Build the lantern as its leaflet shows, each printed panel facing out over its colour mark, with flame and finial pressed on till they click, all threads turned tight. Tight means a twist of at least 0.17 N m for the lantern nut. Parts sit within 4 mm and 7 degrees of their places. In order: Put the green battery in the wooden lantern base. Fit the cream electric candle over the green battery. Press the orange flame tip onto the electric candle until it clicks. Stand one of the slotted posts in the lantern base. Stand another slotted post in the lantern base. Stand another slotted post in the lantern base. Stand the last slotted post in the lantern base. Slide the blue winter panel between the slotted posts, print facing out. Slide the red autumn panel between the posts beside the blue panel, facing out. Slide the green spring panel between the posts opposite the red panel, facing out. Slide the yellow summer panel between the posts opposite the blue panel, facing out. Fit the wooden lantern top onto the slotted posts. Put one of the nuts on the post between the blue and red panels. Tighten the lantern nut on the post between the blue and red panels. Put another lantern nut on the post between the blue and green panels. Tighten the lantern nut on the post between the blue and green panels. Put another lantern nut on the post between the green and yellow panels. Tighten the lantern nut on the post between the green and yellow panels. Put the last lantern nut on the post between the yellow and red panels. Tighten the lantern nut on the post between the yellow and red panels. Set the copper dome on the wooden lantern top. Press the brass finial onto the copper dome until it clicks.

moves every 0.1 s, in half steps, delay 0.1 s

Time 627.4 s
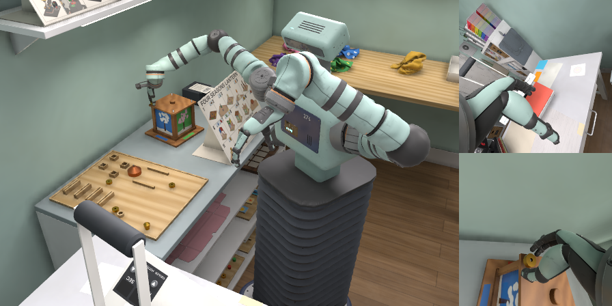C532 R414711687501600501467500594033t512516604i520562605m506562605e489637672 L511627452500600500584500555080t513510603i518411604m503410605e594619448

Ri500495500m500496500
Rt500503500i500495500m500496500
R503496500t500503500m500495500
Rt500503500i500495500
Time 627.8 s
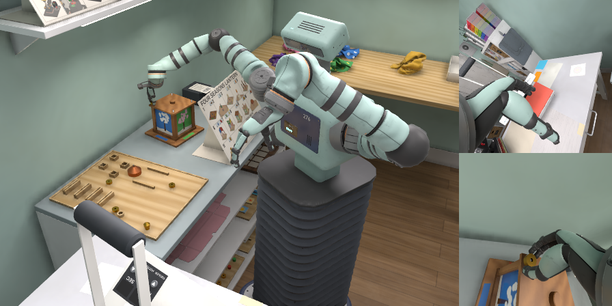C532 R414712687500600500464500593023t512520604i520556605m506556605e490636673 L511627452500600500584500555080t513510603i518411604m503410605e594619448

Rt500504500i500497500m500501500
Rt500504500i499500500
Rt501507498i499496498m500495498
Rt502514496i498492497m499491497
Rt501509497i499493498m499493498
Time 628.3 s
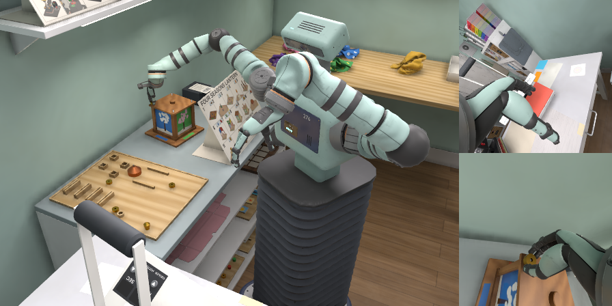C532 R414712687500600500464500593019t513524604i520555605m506555605e491636673 L511627452500600500584500555080t513510603i518411604m503410605e594619448

R503496500500504500500t501511497i499493498m500494498
R503496500500514500500t501513496i499492498m500493498
R503496500500526500500t502515496i499491498
R501496498500534500500t502516495m500492497
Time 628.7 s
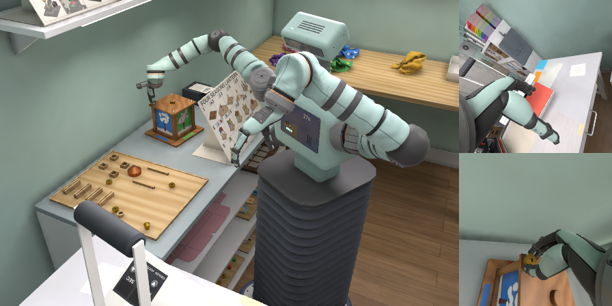C532 R414712687500600500468500595017t512524604i520554605m505554605e490637673 L511627452500600500584500555080t513510603i518411604m503410605e594619448

R501496498500540500500t503517495i498491497m500492497
R504496498500538500500i498490497
R504496498502532501500t506519493i498490496m499490496
R503496500502524501500t507521492i498489496m499489495
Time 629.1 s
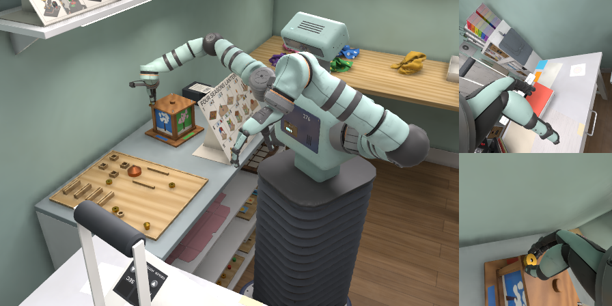C532 R414712687500600500498500600016t509524604i521553605m506553605e485640670 L511627452500600500584500555080t513510603i518411604m503410605e594619448

R504494498500516500500t506517495i498491498m499492497
R504494498500508500500t503505499i499497499m500497499
Rt501499500i500501500m500501500
Rt501498500i500502500
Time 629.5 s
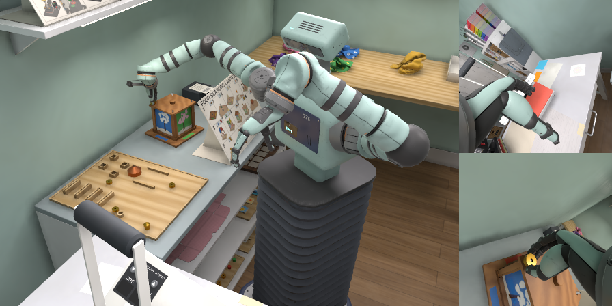C532 R414712687500600500508500600016t508524604i521553605m505554605e482641668 L511627452500600500584500555080t513510603i518411604m503410605e594619448

Rt501498500i500502500m500502500
Rt501497500i500502500m500502500
Rt501494501i500507500m500506500
Rt502493501i499508500m500507500
